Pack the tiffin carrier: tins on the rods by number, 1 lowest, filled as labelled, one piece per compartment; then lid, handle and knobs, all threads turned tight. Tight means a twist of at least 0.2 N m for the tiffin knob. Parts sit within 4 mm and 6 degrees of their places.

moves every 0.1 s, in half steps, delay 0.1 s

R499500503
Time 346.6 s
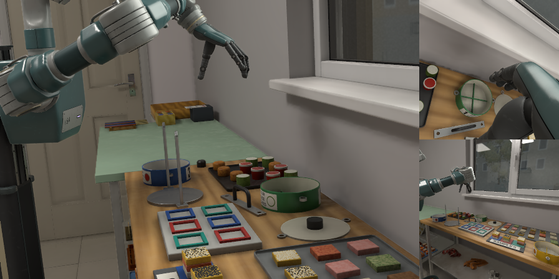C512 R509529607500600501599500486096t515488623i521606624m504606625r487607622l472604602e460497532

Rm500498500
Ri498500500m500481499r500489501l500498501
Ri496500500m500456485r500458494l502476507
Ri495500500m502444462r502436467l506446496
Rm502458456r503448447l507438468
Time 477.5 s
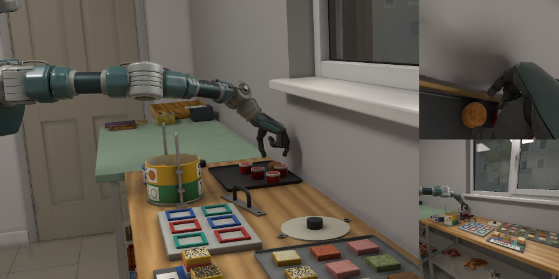C512 R546597662501600508599500485032t514515624i515579625m506543574r490540566l479539559e454531613

R494522500t501504500i501497500
R494522500t501505500i501496500m500500498r500501498l500500498
R496522499t500500501i500500501m500501500r500500501l500500501
R496518499t500503500i500496500m500500499r500500499l500500499
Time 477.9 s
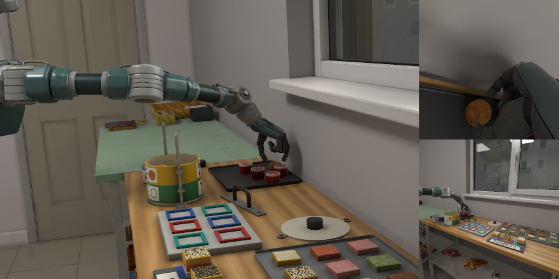C512 R546602662501600508599500485027t515518624i516576625m506543574r490540565l479539559e454534614

R496508499t500499500i499500500m500500501r500500501l500500501
hold
Rt500499500
Rt500504500i500495500
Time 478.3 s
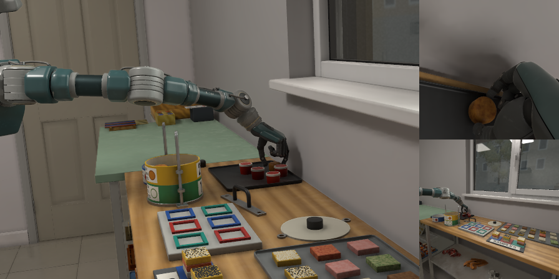C512 R546605662501600508599500485026t515518624i515575625m506543574r490540566l478539559e454535615

Ri500495500
Rt500504500i500495500
Rt500504500i500495500
Rt500502500i501497500
Rt500503499i501496499m500500498r500500498l501500498
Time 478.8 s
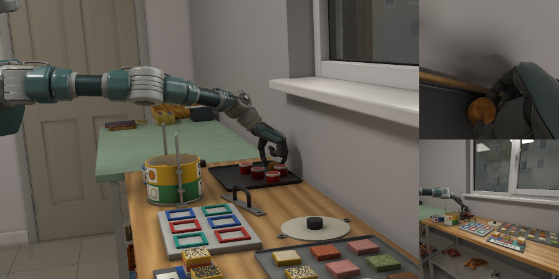C512 R546605662501600508599500485021t515522624i515571626m506543574r490540566l478539559e454535615

Rt500505499i501495499m500500497r500500497
Ri500495499m500500497l501500497
Rm500500497r500500497
Rm500500497r500501498l500501498
Rr500501498
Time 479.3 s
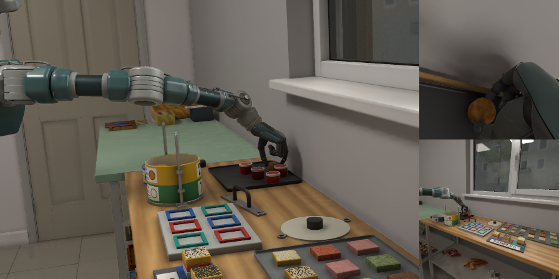C512 R546605662501600508599500485020t515522624i515570625m507543571r490540563l479539556e454535615

R496488499
R496472499
R485454493
R465440480500502500500
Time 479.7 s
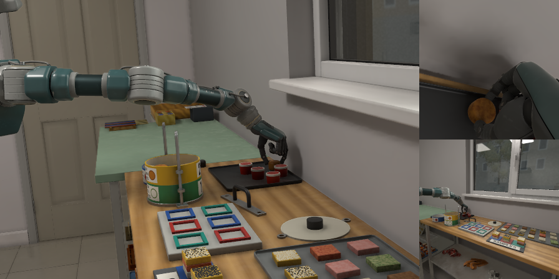C512 R546603662501600508599500485019t515522624i515570625m507543568r490541561l479540555e454534614

R444436467500506500500
R427444456500510500500
R417452451500510500500e474478409
R412454449501510502500e468482410
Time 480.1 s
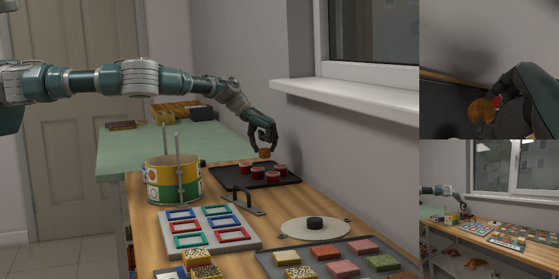C512 R536591656502600508598499481019t515523624i515569625m507543568r490541561l479540555e452528598

R412454449501510502500
R412456449501510502500
R414456450499510503500
R414456450499512503500
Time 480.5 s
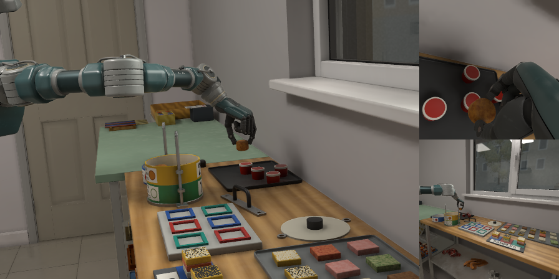C512 R519581645503600508597499474019t515523624i515569625m507543568r490541561l479540555e445526579

R414454450500512500500
R412454449500510500500
R414454448499510503500
R414454448499510503500
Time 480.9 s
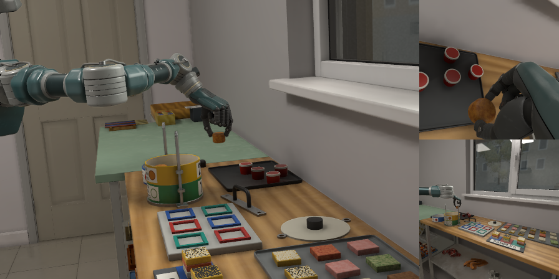C512 R501572634504600508594499466019t515523624i515569625m507543568r490541561l479540555e436529565

R414462448499510503500e452524454
R411474447501510502500e448528455
R420502454501510502500e446528456
R439540465499508503500e451522462
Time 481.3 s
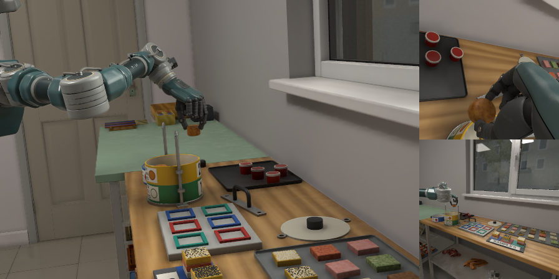C512 R482565622504600508591499459019t515523624i515569625m507543568r490541561l479540555e423535553

R463558479
R482554492
R493534498
hold
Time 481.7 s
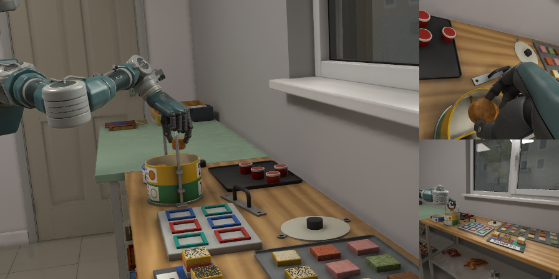C512 R475574618503600507590500456019t515523624i515569625m507543568r490541561l479540555e418536550

R498502501500502500500t501504500
hold
hold
R499512504
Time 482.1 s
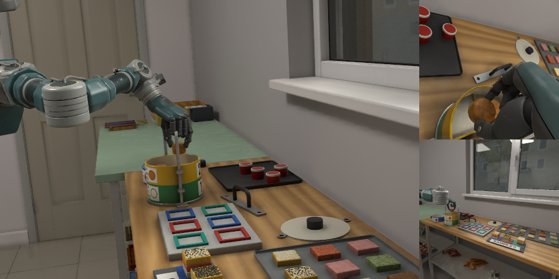C512 R475576618503600507590500456019t515523624i515569625m507543568r490541561l479540555e418536549

R500528506
R500540506
R499544503500502500500
R498542501
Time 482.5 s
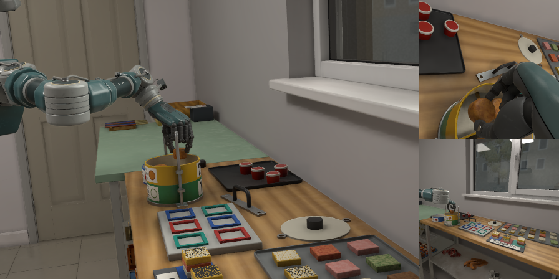C512 R475581619503600507590500456018t516523624i515569625m507543568r490541561l479540555e418535550

R498536501
R498526501
R496518501t500503500i500497500
Rt500501500i500499500
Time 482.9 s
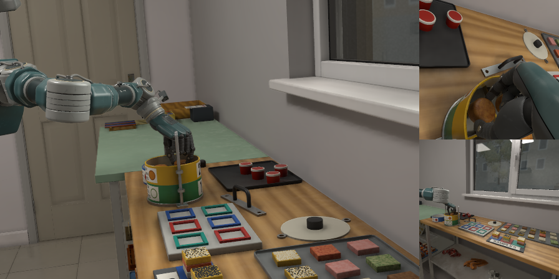C512 R476589619503600507589500455018t516523624i515569625m507543568r490541561l479540555e419534550

Rt500499500i500501500
Rt500498500i500501500
Rt500498500i500502500
Rt500497500i500503500
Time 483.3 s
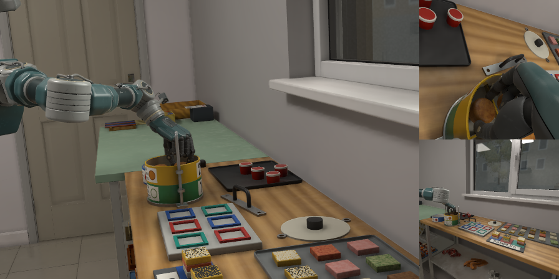C512 R475590619503600507589500455021t515521625i515571626m507543568r490541561l479540555e419534550

Rt500495500i500505500m500500501r500500501l500500501
Rt500496500m500500503r500500502l500500502
Rm500500504r500499503l500499503
Rm500500504r500499503
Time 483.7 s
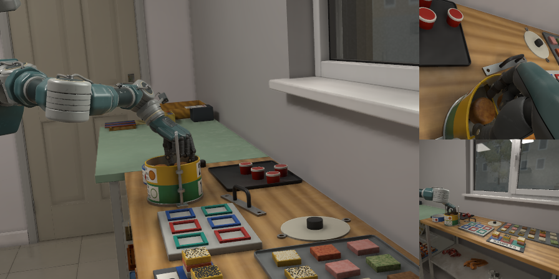C512 R475590619503600507589500455027t515517625i515576626m507543570r490541562l478540556e419534550

Rm500500503r500500502l501499502
Rr500500502
hold
Rl500500501
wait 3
R498500501
R501500502
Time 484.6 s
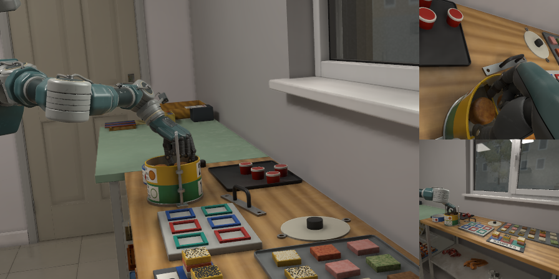C512 R475590619503600507589500455028t515517625i515576626m507543574r490540566l479539560e419534550

hold
hold
hold
R496482499e495508498
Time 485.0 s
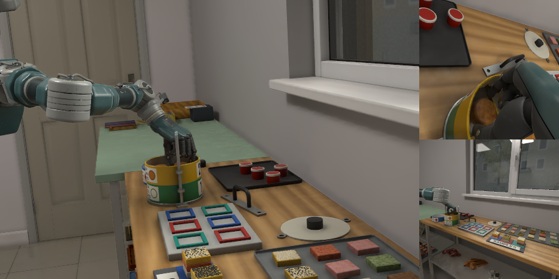C512 R476590619503600507589500455028t515517625i515576626m507543574r490540566l479539560e419534550

R496460499e495508498
R498432501e494512496
R499412503
R497398503499498498500
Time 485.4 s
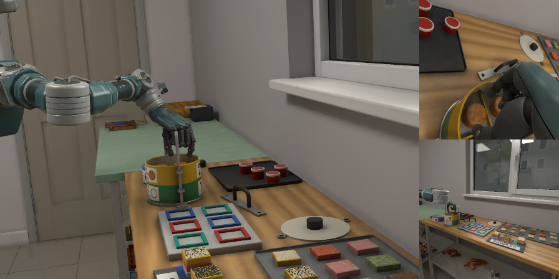C512 R476578619503600507589500455028t515517625i515576626m507543574r490540566l479539560e419536550

R496394506497496499500t500504500i500497500
R494392513498490501500t500509500i500494500
R491396522496482501500t500506500
R487422530495472498500t500505500i500494500
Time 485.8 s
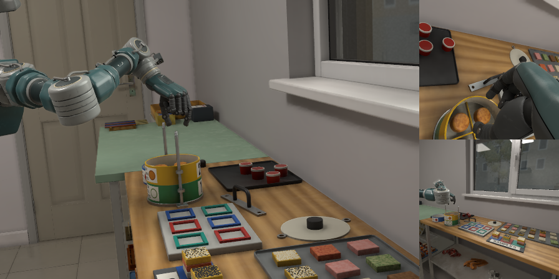C512 R475558620503600506592500460021t515522625i515572626m507543574r490540566l479539560e422535552

R486452537493466498500t500505500i500494500
R484482540493464498500t500504499i501495499m500500499r500500499l500500499
R484502540493462498500t500502500i500497500m500500501r500500501l501500500e503504503
R484516540495462498500t500502499i500497499m499500500r499500500e498508501
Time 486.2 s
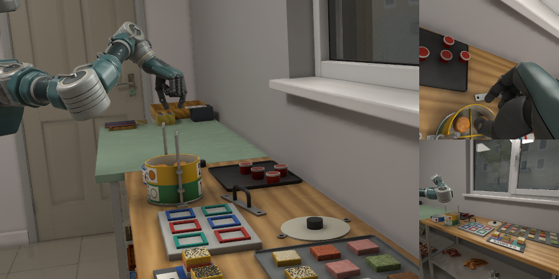C512 R472550628503600502599497483012t515527624i516566625m507543573r490540565l478539559e427532556

R482520540495464498500t500504499i500496499m500500498r500500498l500500499
R482522540493464498500t500501500i499500500m500501500r500500501l500500501
R482522540493462498500m500500501r500500501l500500501
R484522540495462498500r500500501l500500501
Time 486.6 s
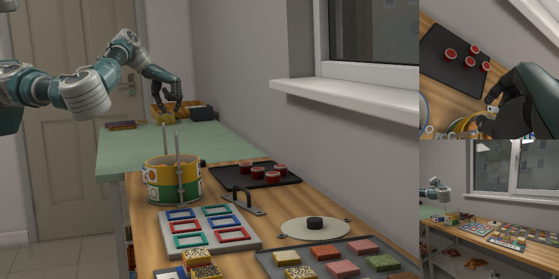C512 R469554636505600498599495510010t516529624i515564625m506544573r490540566l479539559e427533557

R484522538495464498500i500501500
R484522538493464498500
R482520540494464500500
R482520540496462499500
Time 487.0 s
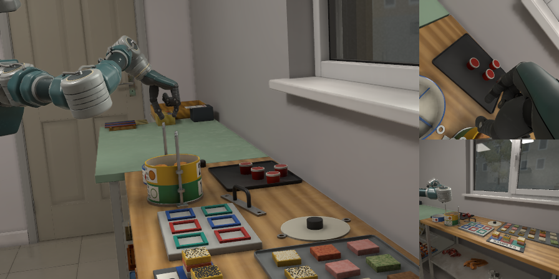C512 R467559644507600494593495537011t515528624i515566625m506543574r490540566l478539560e428532557

R484522538495462498500
R484522538495464498500
R482522540495464498500
R482530540493464498500
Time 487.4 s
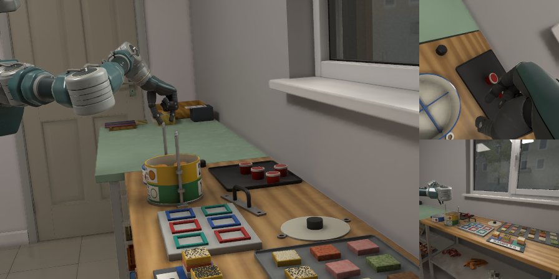C512 R464563652510599493580496560012t515528624i515566625m506543574r490540566l478539560e430531559

R484540538493464498500
R485562535496466499500
R485584531496470499500
R488594521497478499500
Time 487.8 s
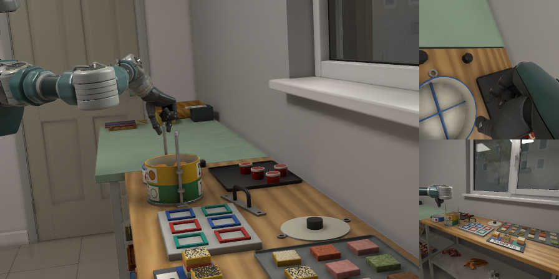C512 R461574660513599491562499579012t515528624i515566625m506543574r490540566l478539560e433530562

R491590512499488498500
R495570504499494498500
R496546501
R498522501
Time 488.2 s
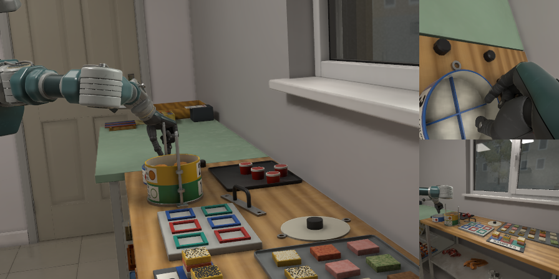C512 R460592662515598490555500584012t515528624i515566625m506543574r490540566l478539560e435530565

hold
hold
hold
R496516499
R496536499
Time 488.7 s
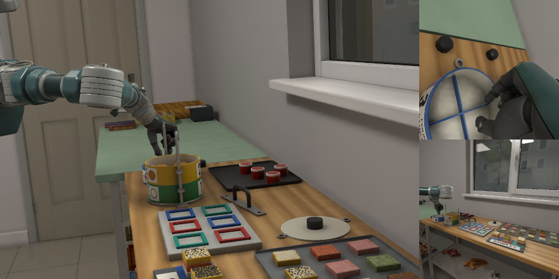C512 R461593662515598490555500584012t515528624i515566625m506543574r490540566l478539560e435530565

R496552499501500502500
R498554501
R497548499
R496536501
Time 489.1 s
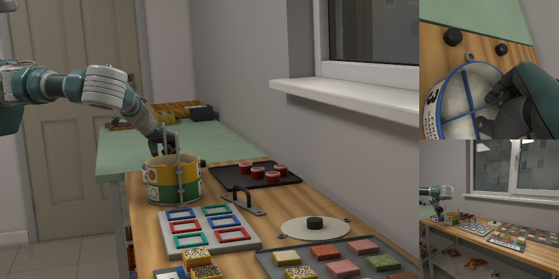C512 R460603662514599491555500584011t515528624i515566625m506543574r490540566l478539560e437530567

R498524501
R498514501
R496506499
hold
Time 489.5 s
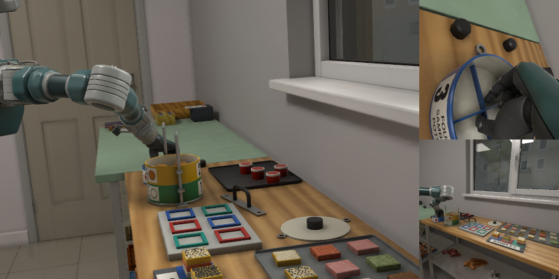C512 R461609663514599491555500584012t515528624i515566625m506543574r490540566l478539560e438531569

hold
R497502499500502500500t500499500
hold
R497502499500500500500
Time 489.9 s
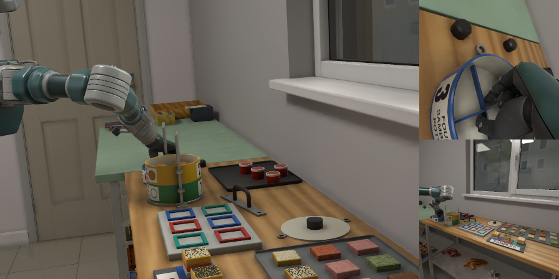C512 R460609663514599491555499583011t515528624i515566625m506543574r490540566l478539560e438531569

hold
Ri500500501
R497504499
R497506499t500502500i500498500
Rt500504500i500494500
hold
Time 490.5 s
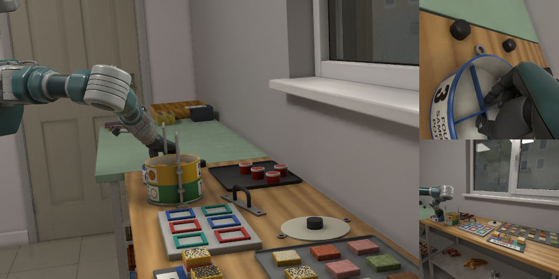C512 R460609663515599492555499583011t515528624i515565626m506543574r490540566l478539560e438531569

Rt501504500i501494500
Rt500504500i501493499
Rt500499500i501493500
Ri501493500
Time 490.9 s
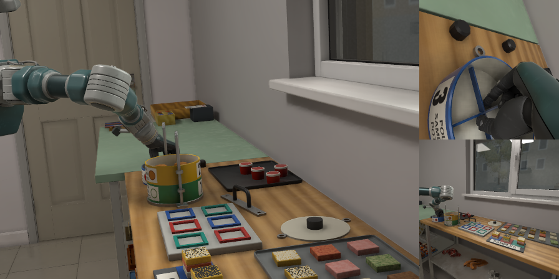C512 R461609663515599492555498583007t515531625i515561626m506543574r490540566l478539560e438531569

Ri501493500
Rt501505499i501496498
Rt501510498i501493497m500500498r500500498l501500498
Rt501512497i501492496m500500497r500500497
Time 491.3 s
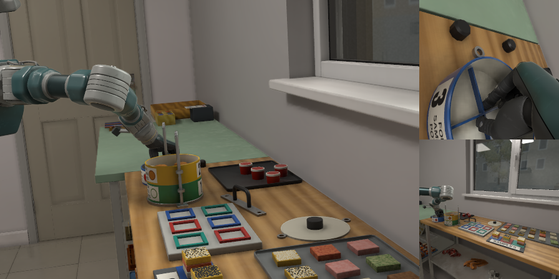C512 R460609663515599492555499583004t514530624i516553626m506543574r490540566l478539560e438531569

Ri501493497m500500497l501500497
Rt502510498i501494497m500500497r500500497l501500497
Ri501494497m500500497r500500497
hold
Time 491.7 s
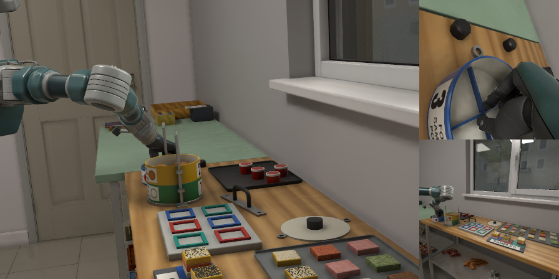C512 R460609663514599491555499583002t514531624i517552626m506543571r490540563l479539557e438531569

R497502499i501495497m500500497r500500497l500500498
R497488499
R497468499i501495497m500500497r500501497l500500498
R496434501i501496497m500500497r500501497l500501498
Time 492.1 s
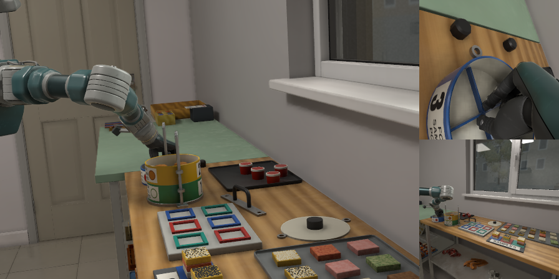C512 R460608662514599491555500583002t515531625i517551625m506543567r490540560l479539554e438531569

R496406499
R496390501m500501498r500501498
R498388501t501508498i501493497m500501498l500501499
R497388499
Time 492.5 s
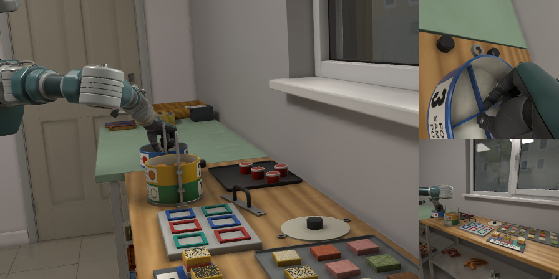C512 R460589662514599491555499583001t515533624i517554625m506544564r490541557l479540552e434529564

R499390492t501507498i501493498m500501499r499501499l500501499
R500392483
R502394470
R508404450
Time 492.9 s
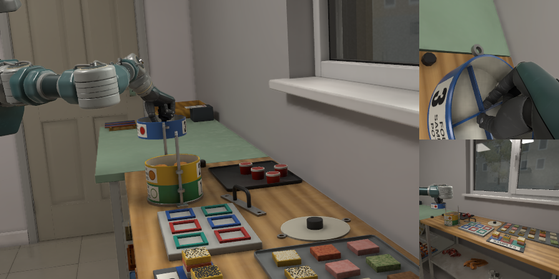C512 R461566660514599491555499584002t515533624i516554625m506545563r490542556l478541551e432529561

R511414435t500506498i501492497r500501500e463520467
R513432419500498500500
R515446410
R518462400
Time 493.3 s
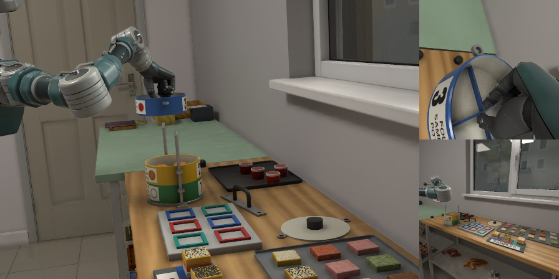C512 R463550645515599492554499584002t515533624i516553625m506545563r490543556l478541551e423533553

R517470398
R518480396
R519488398500498500500e446530473
R515512412e444532475
